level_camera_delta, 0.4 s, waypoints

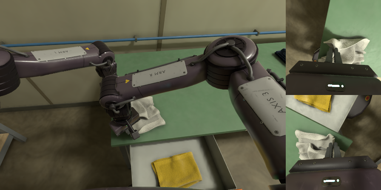R -61 585 254, 7 100 4, -78 8 -62, 5. L -132 586 438, 7 100 4, 94 -8 32, 5. Base. Head 0 52. Camera 1497, 0 79 61, 100 0 0

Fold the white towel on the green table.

R535448523504486495495 L488448517503479495499 B500500500
